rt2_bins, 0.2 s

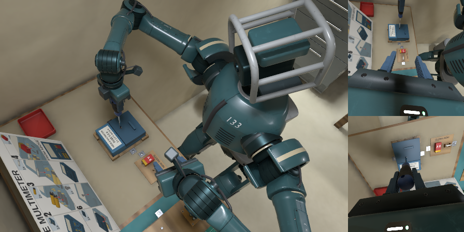R 407 -193 217, 0 1 -100, -32 95 1, 33. L 347 92 297, 1 -71 -71, -100 0 -1, 52. Base. Camera 496 311 970, -29 -44 -85, -91 41 10

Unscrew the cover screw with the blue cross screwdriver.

0 129 128 136 128 128 128 254 128 128 128 128 128 128 135 128 128 128
